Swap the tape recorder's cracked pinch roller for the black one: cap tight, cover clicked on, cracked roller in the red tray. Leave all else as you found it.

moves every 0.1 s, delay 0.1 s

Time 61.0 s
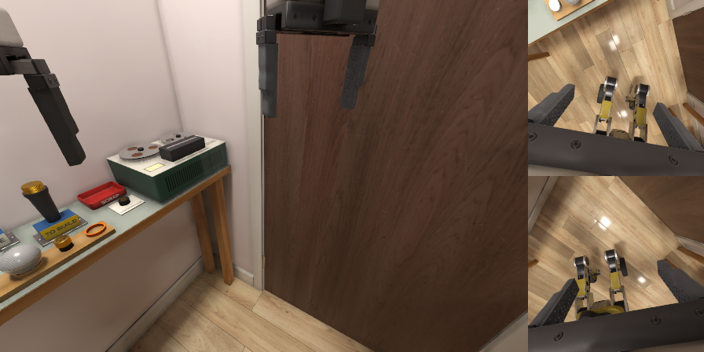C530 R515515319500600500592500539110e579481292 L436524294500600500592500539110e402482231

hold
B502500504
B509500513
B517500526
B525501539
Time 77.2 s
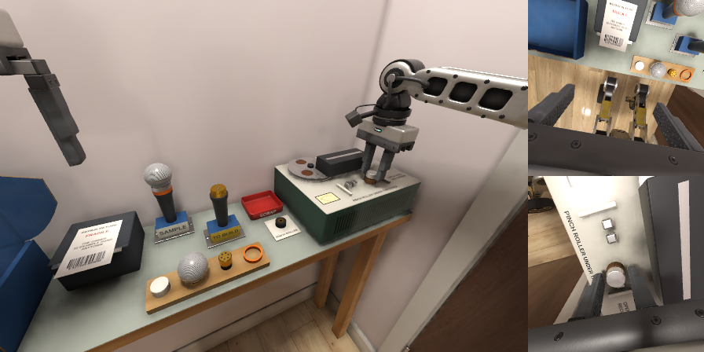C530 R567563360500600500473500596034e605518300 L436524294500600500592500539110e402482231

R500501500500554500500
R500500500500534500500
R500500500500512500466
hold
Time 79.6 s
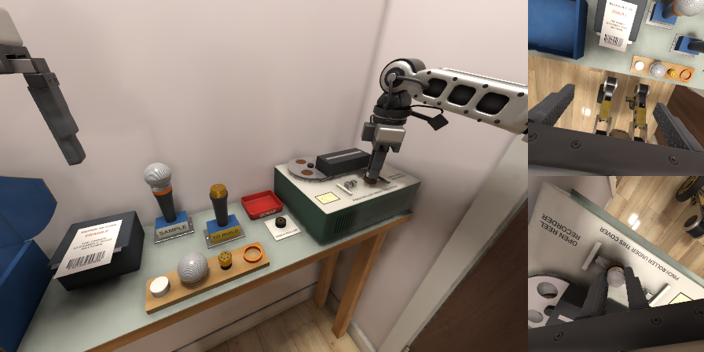C530 R567563360500600500477500403024e605522301 L436524294500600500592500539110e402482231

R499500500500441500500
R499500500500441500500
R499500500500441500500
R499500500500441500500
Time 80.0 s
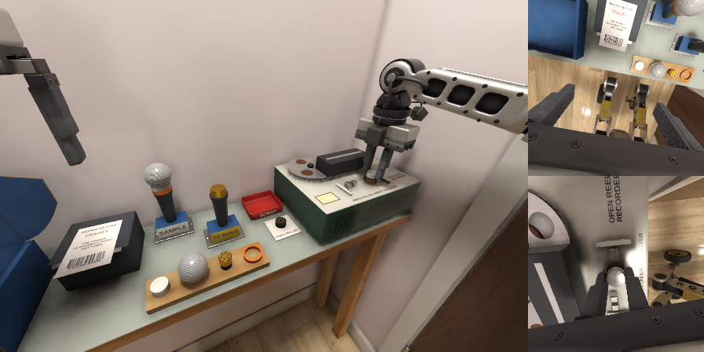C530 R567563360500600500570500429024e605522301 L436524294500600500592500539110e402482231

R499500500500441500500e501499498
R499500500500441500500
R499500500500445500500
R500500500500466500500
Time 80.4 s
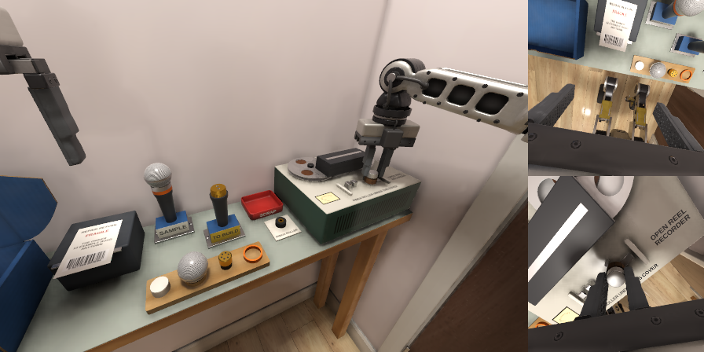C530 R567563360500600500600500499024e605522301 L436524294500600500592500539110e402482231

hold
R500500500500498500500
hold
hold
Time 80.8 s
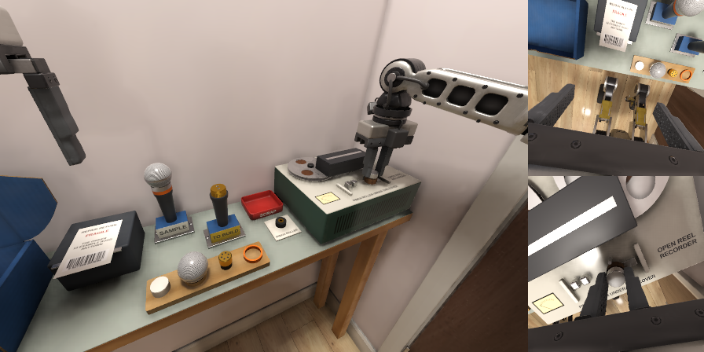C530 R567563360500600500598500519024e605522301 L436524294500600500592500539110e402482231

R500500500500500500510
hold
hold
hold
R500500500500505500500
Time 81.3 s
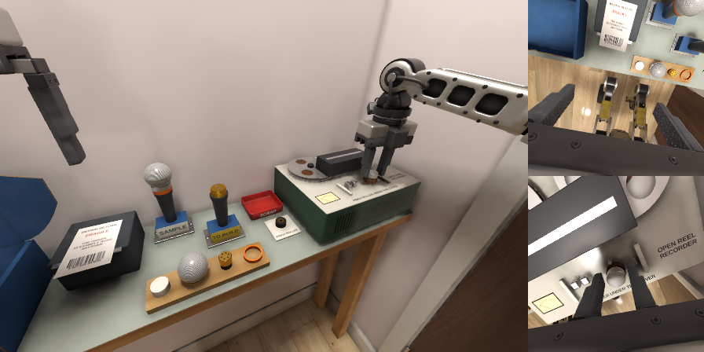C530 R567563360500600500598500519034e605522301 L436524294500600500592500539110e402482231

R500500500500525500500
R500500500500547500500
R500500500500557500500e500497499
R500500500500558500500
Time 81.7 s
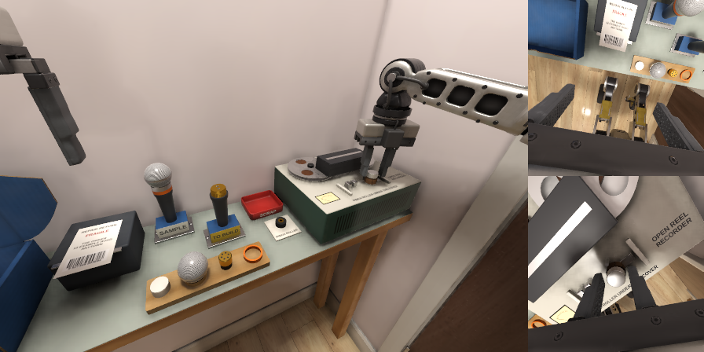C530 R567563360500600500596500471034e605522301 L436524294500600500592500539110e402482231

R499500500500558500500
R500500500500559500500
R500500500500559500500e500497499
R500500500500559500500
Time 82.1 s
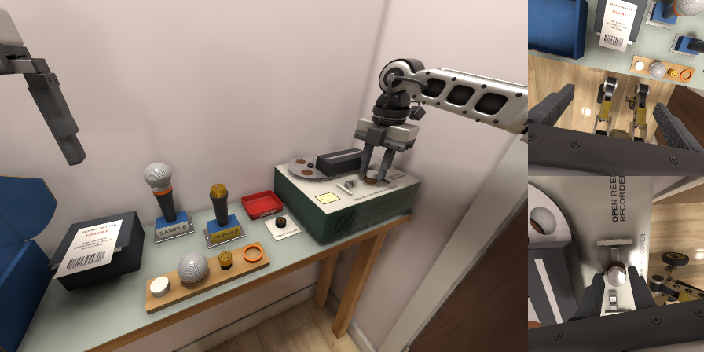C530 R567563360500600500547500412034e605522301 L436524294500600500592500539110e402482231

R500500500501559500500
R500501500500559500500
R500500500500558501500e500499500
R500499500500558500500
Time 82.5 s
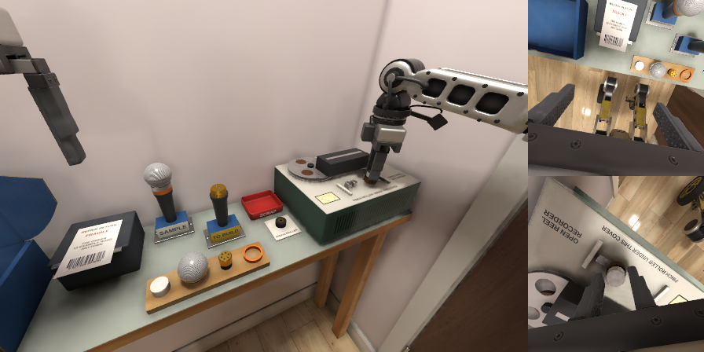C530 R567563360500600500450500413034e605521301 L436524294500600500592500539110e402482231

R500500499500559500500
R500501500500559500500e500497499
R500500500500558500500
R500499500500558500500
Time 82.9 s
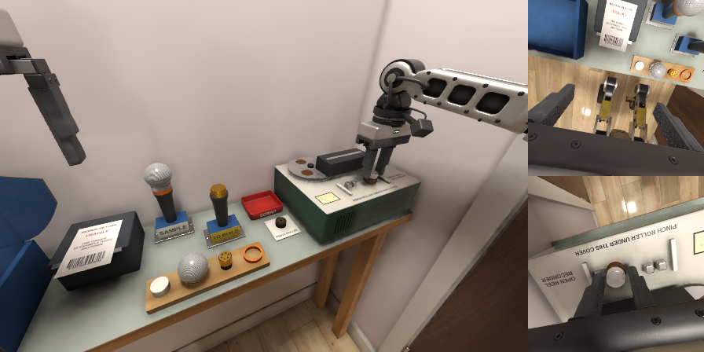C530 R567563360500600500401500484034e605521300 L436524294500600500592500539110e402482231

R500500500500559500500
R500500500500559500500e500497499
R500500500500559500500
R500500500500559500500
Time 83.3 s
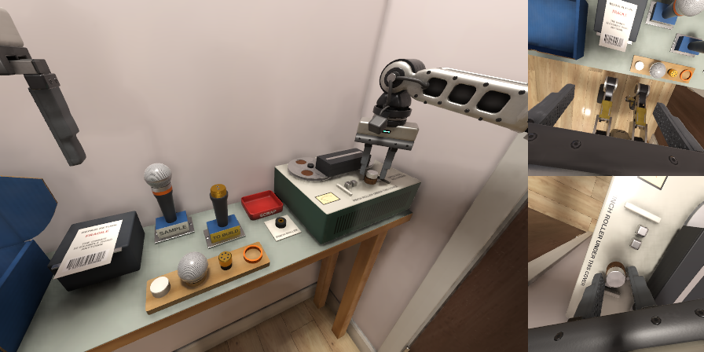C530 R567563360500600500426500567034e605520300 L436524294500600500592500539110e402482231

R500501500500559500500
R500500500500558500500e500497499
R500499500500558500500
R500499500500555500500
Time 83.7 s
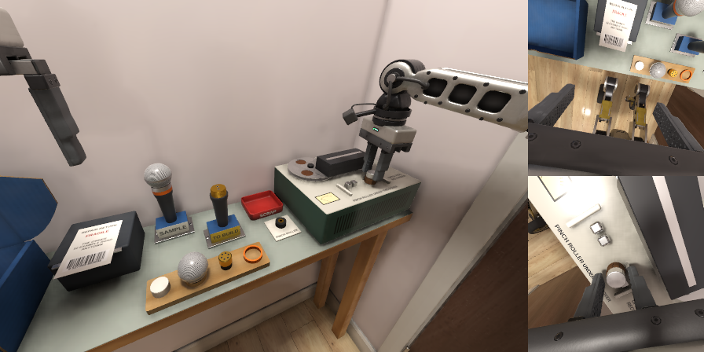C530 R567563360500600500506500600034e605520300 L436524294500600500592500539110e402482231

R501501500500534500500
R501501500500512500466
R500500500
hold
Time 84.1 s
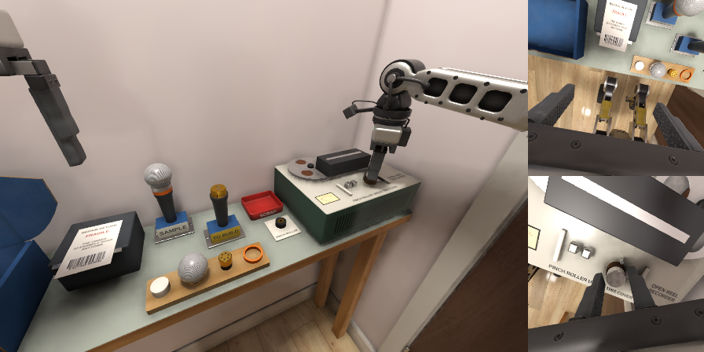C530 R567563360500600500546500589024e605520300 L436524294500600500592500539110e402483231

hold
R500500500500495500500
R500500500500475500500
R500500500500453500500e500498499
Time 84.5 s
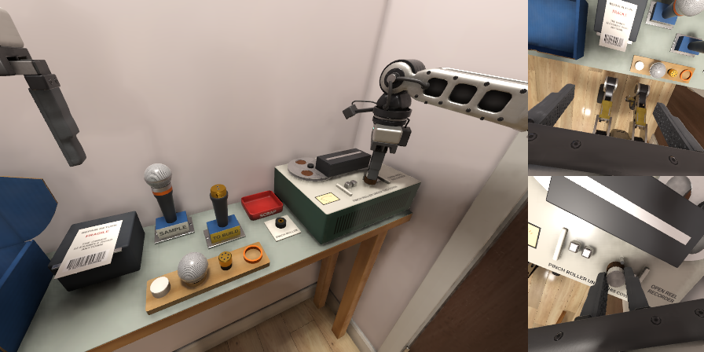C530 R567563360500600500539500592023e605520300 L436524294500600500592500539110e402483231

R500500500500443500500
R500500500500442500500
R499500500500442500500
R500500500500441499500
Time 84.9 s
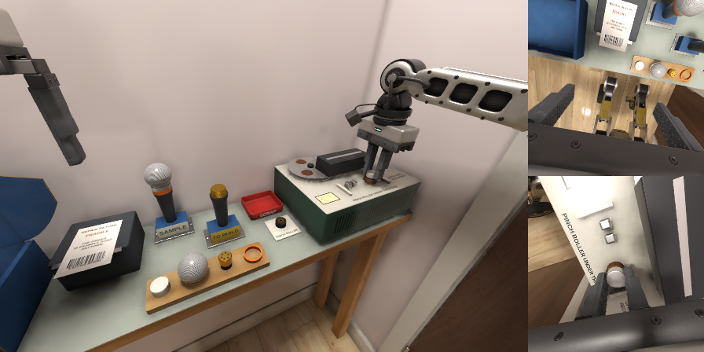C530 R567563360500600500447499585023e605520300 L436524294500600500592500539110e402482231

R500500500500441500500
R500500500500441500500e499498501
R500500500500441499500
R500500500500441500500
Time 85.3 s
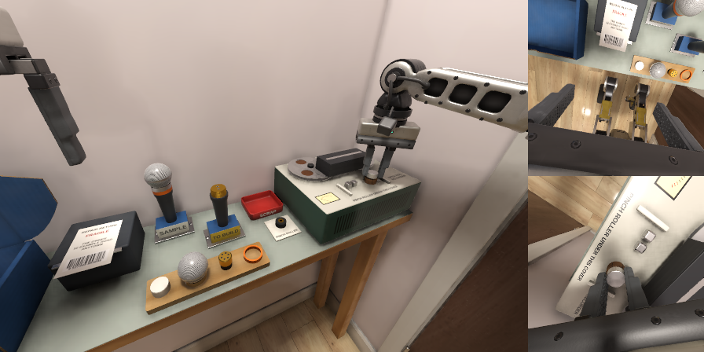C530 R567563360500600500402500522023e605521300 L436524294500600500592500539110e402482231

R500500500500441500500
R500500500500442499500
R500500500500442500500e499499501
R500500500500441500500
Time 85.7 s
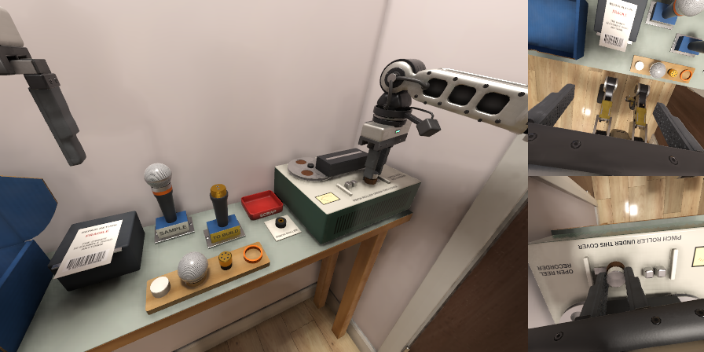C530 R567563360499600500429499430023e605521300 L436524294500600500592500539110e402482231

R500500500500441500500
R500500500500441500500
R500500500501441500500e500499500
R500500500500441500500
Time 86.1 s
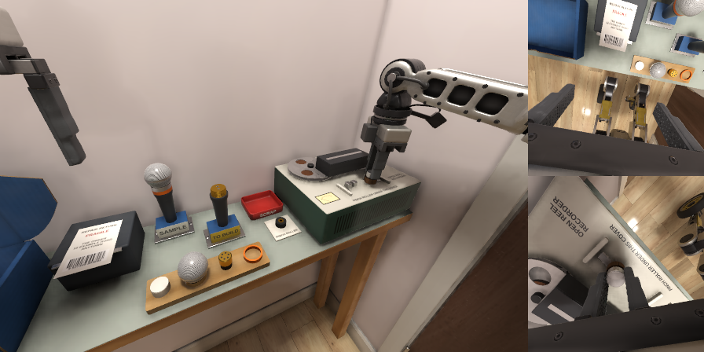C530 R567563360499600500511500401023e605522300 L436524294500600500592500539110e402482231

R500500500500441500500
R500500500501442500500
R500500500500442500500
R500500500500441500500e499498501
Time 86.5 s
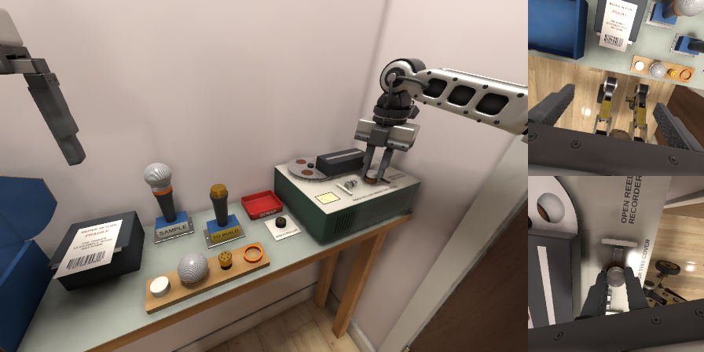C530 R567563360500600500578500437023e605522301 L436524294500600500592500539110e402482231

R500500500500441500500
R500500500500445500500
R500500500500466500500
hold
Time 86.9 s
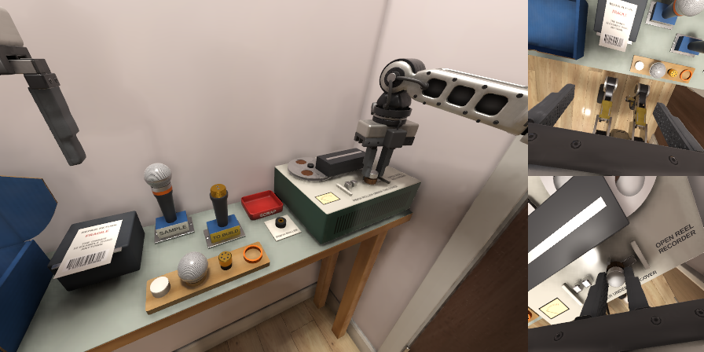C530 R567563360500600500599500517023e605523301 L436524294500600500592500539110e402482231

R500500500500498500500
hold
hold
R500500500500500500510
hold
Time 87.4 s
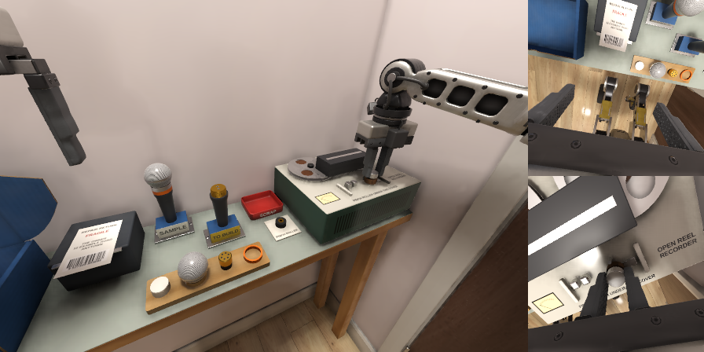C530 R567563360500600500598500519023e605523301 L436524294500600500592500539110e402482231

hold
hold
R499500500500504500500
R499500500500525500500
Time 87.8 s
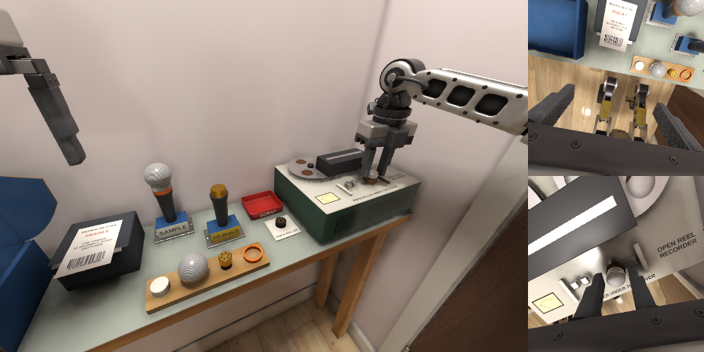C530 R567563360500600500598500519033e605523301 L436524294500600500592500539110e402482231

R500500500500547500500e500497499
R501500500500557500500
R500499501500559500500
R500500500500559500500
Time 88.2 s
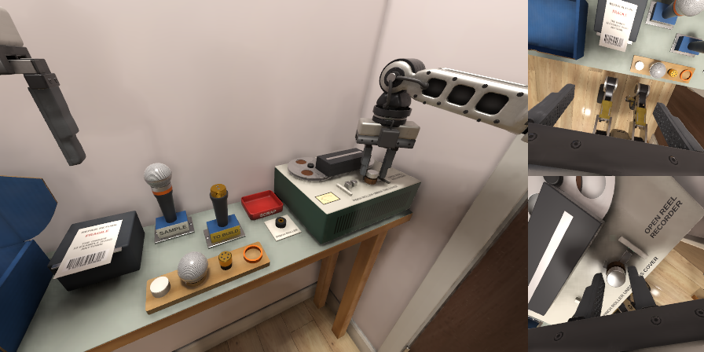C530 R567563360500600500587500450033e605522301 L436524294500600500592500539110e402482231

R500500500500558500500e501498498
R500500500500558500500
R500500500500559500500
R500500500500559500500
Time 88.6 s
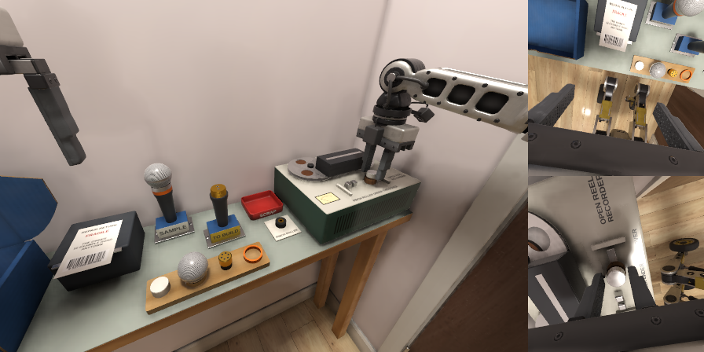C530 R567563360500600500516500401033e605522301 L436524294500600500592500539110e402482231

R500500500500559500500e500498499
R500500500500559500500
R500500500500558500500
R500500500500558500500
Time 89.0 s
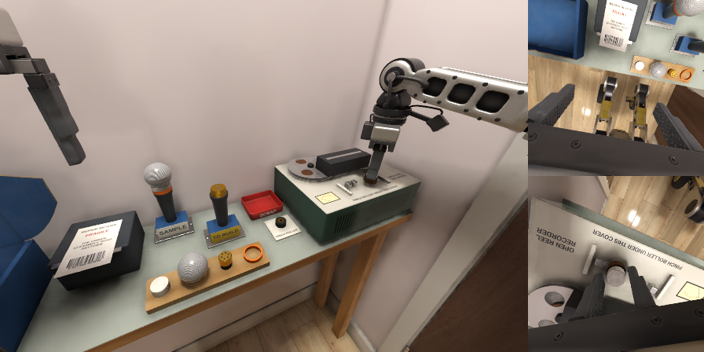C530 R567562360500600500433500426033e605521301 L436524294500600500592500539110e402482231

R500500500500559500500e500497499
R500500500500559500500
R500500500500559500500
R500501500500559500500
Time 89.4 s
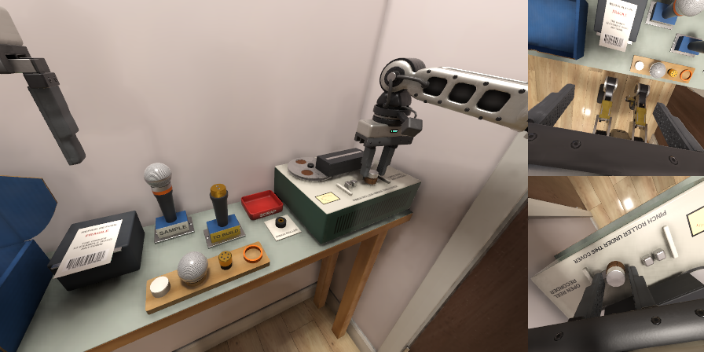C530 R567562360499600500400499506033e605521300 L436524294500600500592500539110e402482231

R500500500500558500500e500497499
R500499500500558500500
R500499500500559500500
R500501500500559500500
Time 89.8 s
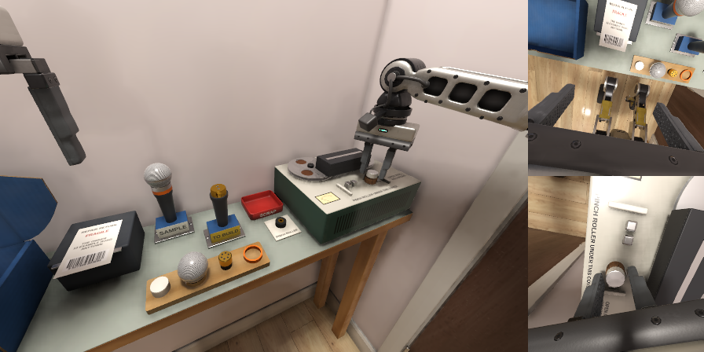C530 R567562360499600500442499582033e605520300 L436524294500600500592500539110e402482231

R500501500500559500500e500497499
R500500500500558500500
R500499500500554500500
R500500500500534500500
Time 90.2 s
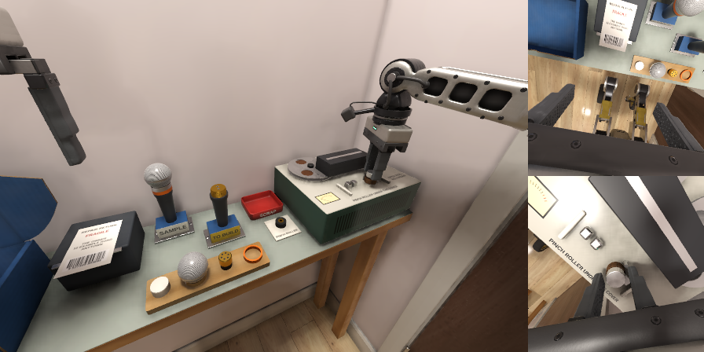C530 R567563360500600501527500596033e605519300 L436524294500600500592500539110e402482231

R500500500500512500466
hold
hold
hold
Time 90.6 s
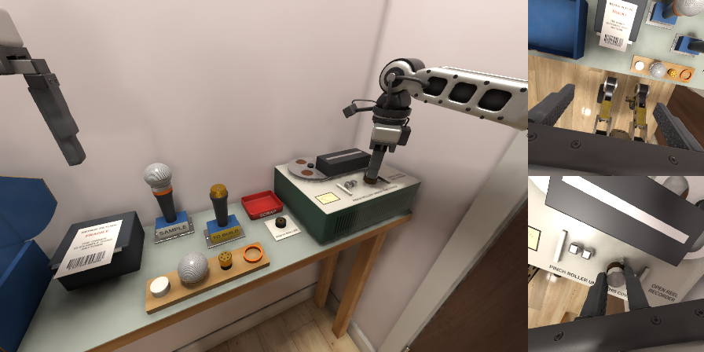C530 R567563360500600501546499589023e605520300 L436524294500600500592500539110e402482231

R500500500499496500500
R500500500499475500500
R500500500500453500500e500500500
R501500500500443500500
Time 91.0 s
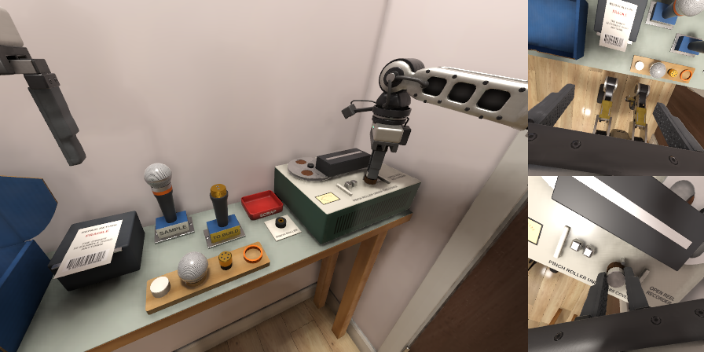C530 R567563360500600500531500595023e605520300 L436524294500600500592500539110e402482231

R501500500500442500500
R501500500500442500500e500500500
R500500501500441500500
R500500501500441500500
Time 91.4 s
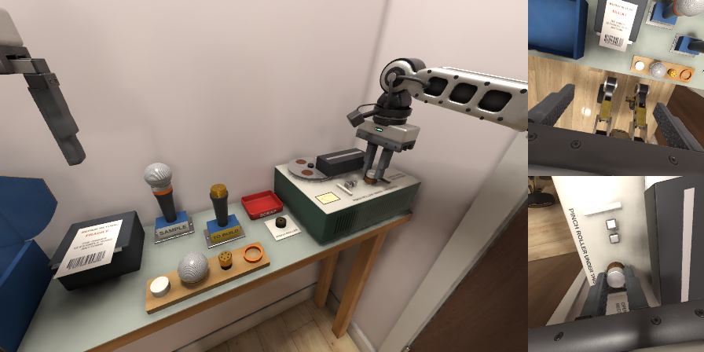C530 R567563360500600500447500585023e605520300 L436524294500600500592500539110e402482231

R500500501500441500500
R500500501500441500500e500499500
R500500501501441500500
R500500501501442500500
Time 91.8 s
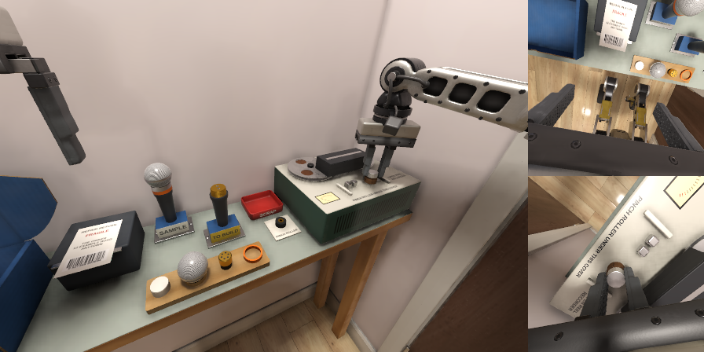C530 R567563360499600499401500511023e605521300 L436524294500600500592500539110e402482231

R500500501500442500500
R499500501500441500500
R499500501501441500500e499499501
R499500501501441500500
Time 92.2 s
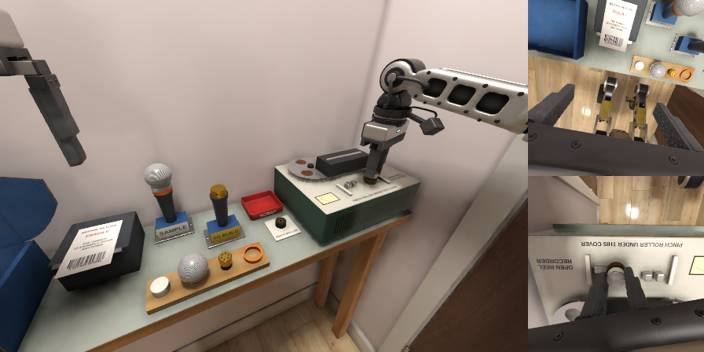C530 R567563360500600500429500430023e605522301 L436524294500600500592500539110e402482231

R499500501500441500500
R499500501500441500500
R499500500500441500500e500500500
R499500500500441500500
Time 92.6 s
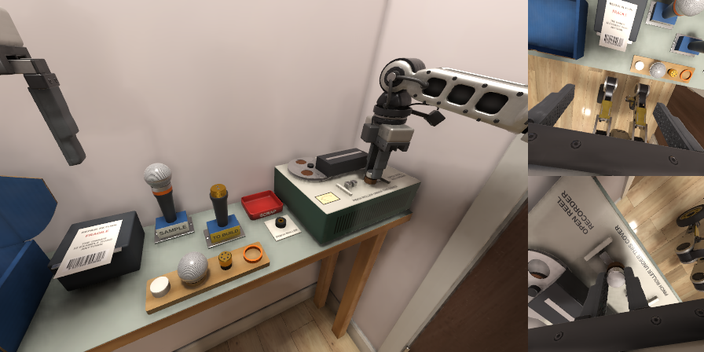C530 R567563360500600500511500401023e605522301 L436524294500600500592500539110e402482231

R499500500500441500500
R499500500500441500500e500499500
R499500500500441500500
R499500500500441500500
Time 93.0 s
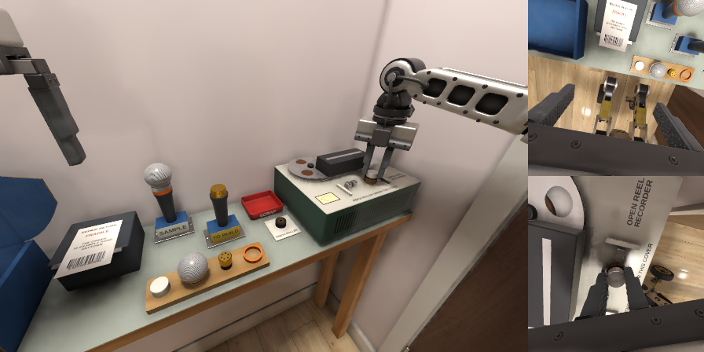C530 R567563360500600500584500446023e605522301 L436524294500600500592500539110e402482231

R499500499500445500500
R499500499500466500500
hold
hold
